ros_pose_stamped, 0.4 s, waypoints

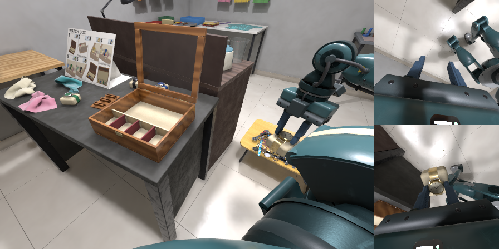R 207 -463 132, 0 12 -99, -100 6 1, 37. L 328 239 234, 0 0 -100, -76 -65 0, 56. Base. Head -34 40. Camera 99 -48 442, 63 -43 -64, -56 -83 0
right_pose: {position: {x: 0.2075, y: -0.4633, z: 0.1316}, orientation: {x: -0.684, y: 0.727, z: 0.042, w: 0.040}}
right_gripper: {position: 0.0371}
left_pose: {position: {x: 0.3279, y: 0.2391, z: 0.2335}, orientation: {x: -0.907, y: 0.421, z: -0.001, w: 0.001}}
left_gripper: {position: 0.0565}
base: {forward: 0.0000, left: 0.0000, turn_left: 0.000}
head: {pan: -0.600, tilt: 0.699}

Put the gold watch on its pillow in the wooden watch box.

right_pose: {position: {x: 0.2074, y: -0.4635, z: 0.1316}, orientation: {x: -0.684, y: 0.727, z: 0.042, w: 0.040}}
right_gripper: {position: 0.0312}
left_pose: {position: {x: 0.3280, y: 0.2387, z: 0.2334}, orientation: {x: -0.907, y: 0.421, z: -0.001, w: 0.002}}
base: {forward: 0.0053, left: 0.0101, turn_left: -0.030}
